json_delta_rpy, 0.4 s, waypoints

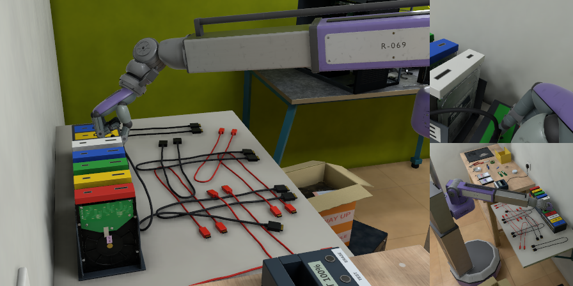R 627 -523 108, 12 36 -92, 96 -30 0, 1, tips 16 33 121, 16 65 123, 7 33 70, -8 29 64, -17 31 57. Base. Camera 1019 438 604, -52 -74 -43, -82 57 2

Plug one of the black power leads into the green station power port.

{"arm": {"position": {"x": 2.5, "y": -0.7, "z": -10.2}, "rotation": {"roll": -0.1, "pitch": 0.4, "yaw": 0.0}, "grip": 0.00, "thumb": {"thumb_x": 5.2, "thumb_y": 36.6, "thumb_z": -20.8}, "index": {"index_x": 7.7, "index_y": -39.9, "index_z": -18.1}, "middle": {"middle_x": -0.5, "middle_y": 0.0, "middle_z": 0.0}, "ring": {"ring_x": 0.3, "ring_y": 0.3, "ring_z": -0.7}, "little": {"little_x": 1.1, "little_y": 0.3, "little_z": 0.7}}, "base": {"forward": -0.1, "left": -0.1, "turn_left": 0.0}}
